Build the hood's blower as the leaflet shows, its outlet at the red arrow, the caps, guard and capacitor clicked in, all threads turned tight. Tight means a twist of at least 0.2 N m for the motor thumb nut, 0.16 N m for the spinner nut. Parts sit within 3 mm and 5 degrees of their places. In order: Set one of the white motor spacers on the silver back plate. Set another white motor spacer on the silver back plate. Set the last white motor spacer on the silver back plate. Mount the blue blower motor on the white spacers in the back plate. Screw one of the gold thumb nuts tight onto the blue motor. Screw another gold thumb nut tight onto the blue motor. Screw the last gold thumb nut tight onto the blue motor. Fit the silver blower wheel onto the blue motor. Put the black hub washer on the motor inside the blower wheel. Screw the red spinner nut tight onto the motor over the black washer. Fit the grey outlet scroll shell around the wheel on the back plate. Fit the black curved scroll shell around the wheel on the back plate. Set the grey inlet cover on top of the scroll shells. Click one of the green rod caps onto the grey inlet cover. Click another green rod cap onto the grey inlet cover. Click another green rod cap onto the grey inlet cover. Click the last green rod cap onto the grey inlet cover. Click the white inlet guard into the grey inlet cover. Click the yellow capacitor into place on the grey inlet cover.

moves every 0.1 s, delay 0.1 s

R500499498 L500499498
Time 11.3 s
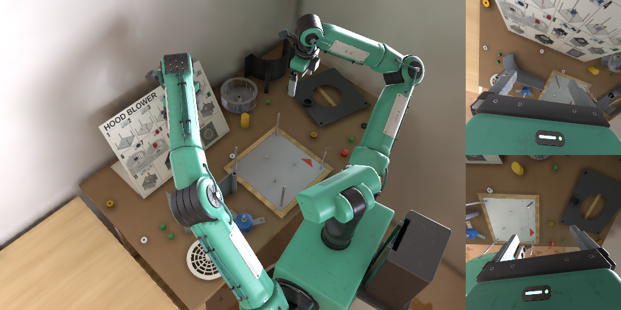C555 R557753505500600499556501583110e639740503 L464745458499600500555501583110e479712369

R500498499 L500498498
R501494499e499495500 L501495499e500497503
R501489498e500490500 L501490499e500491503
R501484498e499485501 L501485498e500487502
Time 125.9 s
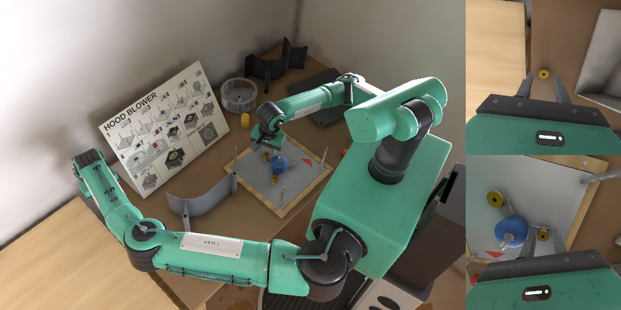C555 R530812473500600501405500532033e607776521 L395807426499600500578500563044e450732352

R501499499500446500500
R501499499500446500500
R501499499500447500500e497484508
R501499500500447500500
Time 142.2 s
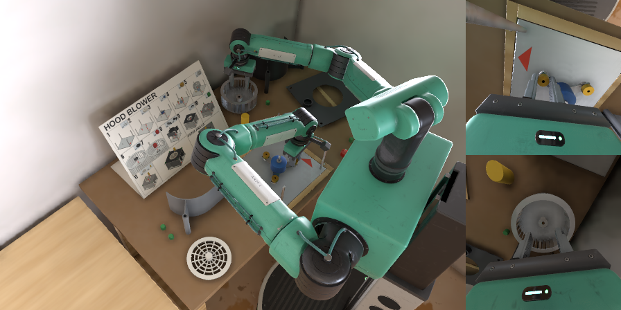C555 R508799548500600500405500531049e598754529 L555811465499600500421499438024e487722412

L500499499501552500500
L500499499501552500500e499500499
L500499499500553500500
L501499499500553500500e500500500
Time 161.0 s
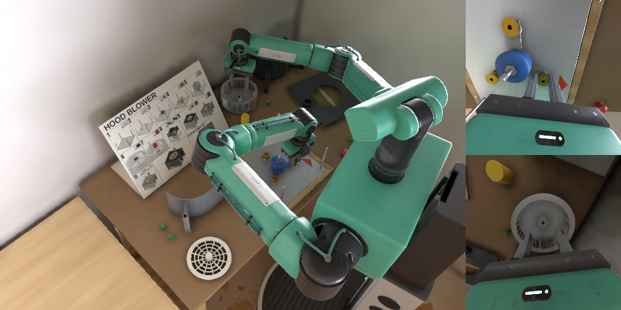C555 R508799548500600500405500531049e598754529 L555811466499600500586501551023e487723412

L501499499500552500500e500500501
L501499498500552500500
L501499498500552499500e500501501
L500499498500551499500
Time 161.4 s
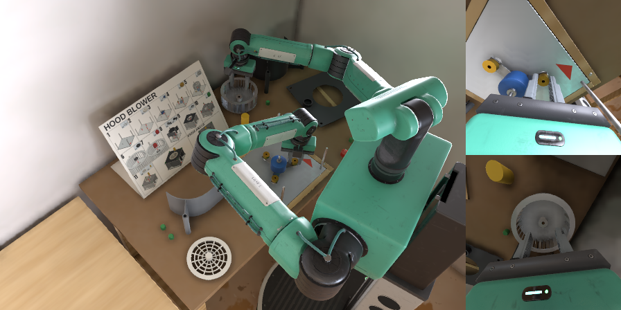C555 R508799548500600500405500531049e598754529 L555811466499600500597501474023e487723412

L500499499500551500500e500500500
L500499499500551500500
L500499499500551500500e499501500
L500499499500551500500
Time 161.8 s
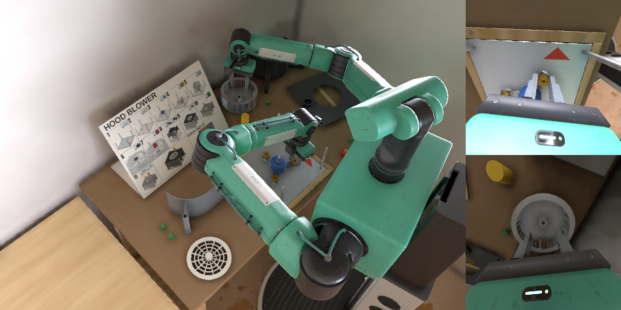C555 R508799548500600500405500531049e598754529 L555811466499600500551501414023e487723412

L500499499500551499500e499500500
L500499499500552499500
L500499499500552500500
L500499499501551500500e502498501
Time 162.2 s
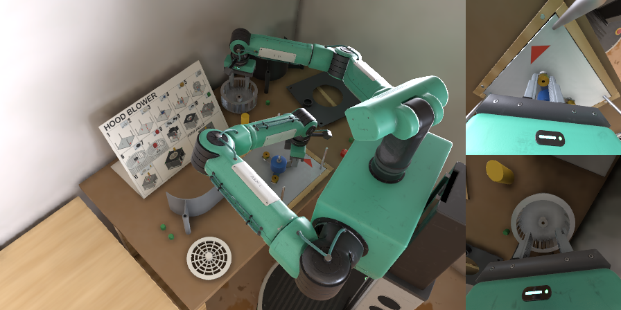C555 R508799548500600500405500531049e598754529 L555811466499600500475500403023e487723412

L500499499501551500500
L500499499501551500500
L500499499501551500500
L500499499501552500500e500500500
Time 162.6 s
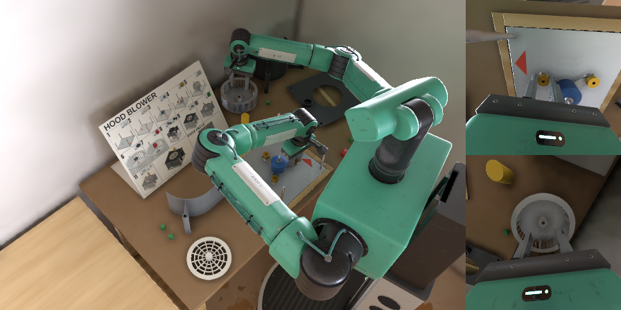C555 R508799548500600500405500531049e598754529 L555811465499600500414499448023e487723412

L500499499501552500500
L500499499500551500500
L500499499500548499500e499500499
L501498499500530499500
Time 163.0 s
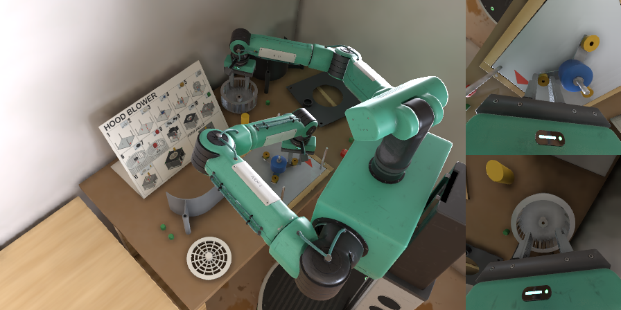C555 R508799548500600500405500531049e598754529 L555811465499600500403499523023e487723412

hold
hold
L501498499500500500500
L501498499500500500510
hold
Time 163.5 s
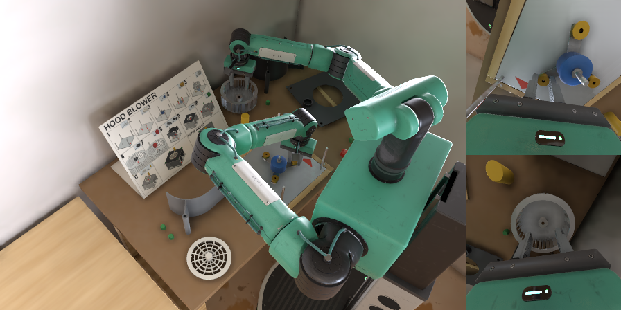C555 R508799548500600500405500531049e598754529 L555811465499600500408499540023e487722412

hold
hold
L500500499500497500500
L500500499500478500500
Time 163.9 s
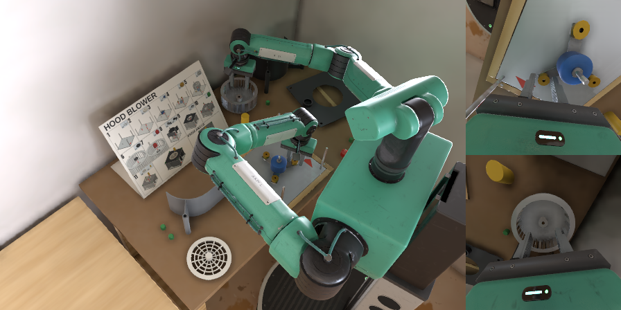C555 R508799548500600500405500531049e598754529 L555811466499600500408499539033e488722412

L500499498500458500500
L500499498500449500500e499501500
L500499498500447500500
L500499499500447501500e500500501
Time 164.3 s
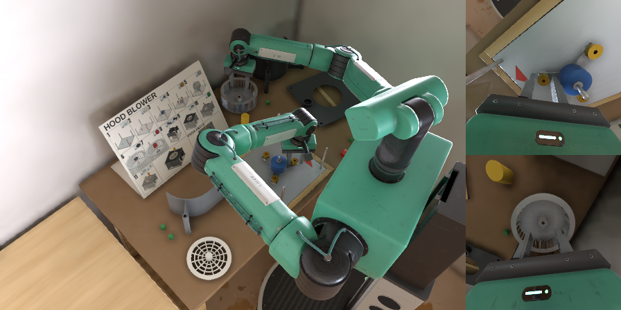C555 R508799548500600500405500531049e598754529 L555811465500600500402500478033e487723412

L500500499500447501500
L500500499500447500500e500501501
L500499499500447500500
L500499499500447500500
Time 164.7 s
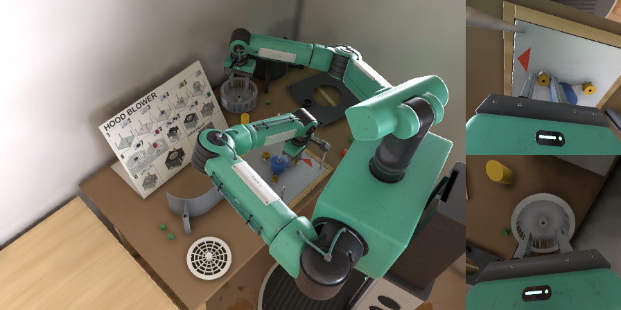C555 R508799548500600500405500531049e598754529 L555811466499600500440500420033e487723412

L501499498500447500500e500501501
L501499498500447500500
L501499499500447500500
L500499499500448500500e500501501
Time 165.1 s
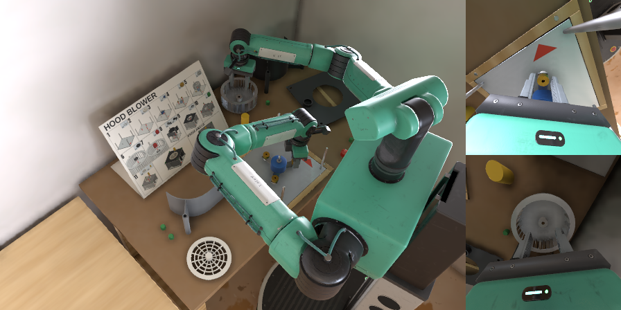C555 R508799548500600500405500531049e598754529 L555811466499600500526501404033e487724411

L500499499499448500500
L500499499499447500500
L500499498500447500500e499501500
L500500498500447501500
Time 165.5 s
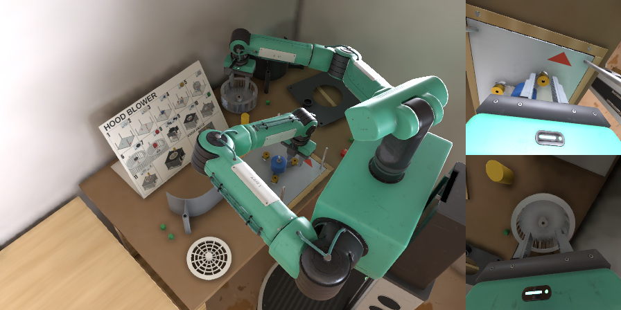C555 R508799548500600500405500531049e598754529 L555811466500600500582500443033e487724411

L501499499500447500500
L501499499500447500500e499500500
L500500498500447500500
L500499499500447500500
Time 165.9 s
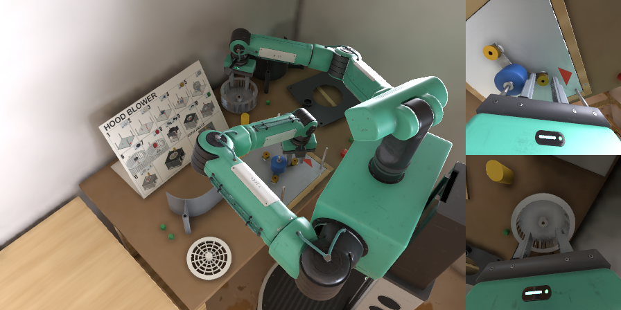C555 R508799548500600500405500531049e598754529 L555811465499600500595501530033e487724412

L500499499500447500500e500503500
L500499499500447500500
L500499499500447500500e500502500
L500500498500447500500
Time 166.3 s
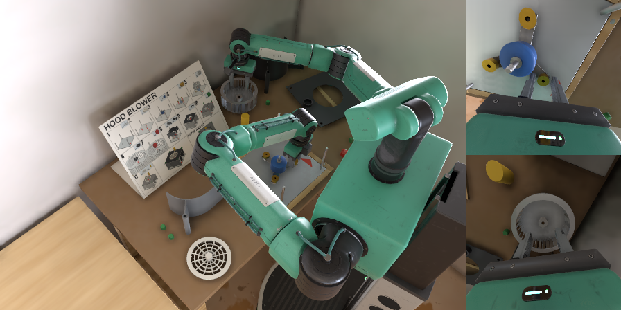C555 R508799548500600500405500531049e598754529 L555811466499600500553500585033e487724411

L501500498500451500467e500503500
L501499499500470500500
L500499499500489500500
hold
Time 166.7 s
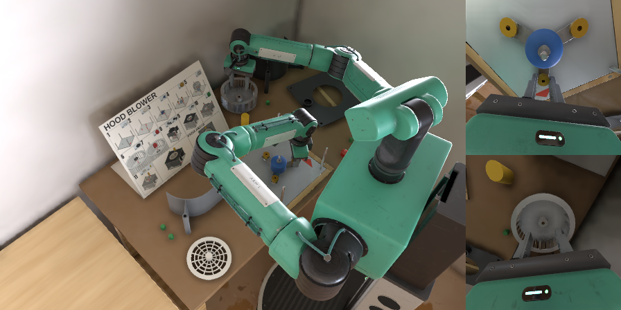C555 R508799548500600500405500531049e598754529 L555811466499600500490500600024e487725411

L500499499500504500500
L500499499500522500500
L500499499501541500500e501497501
L500499499501550500500
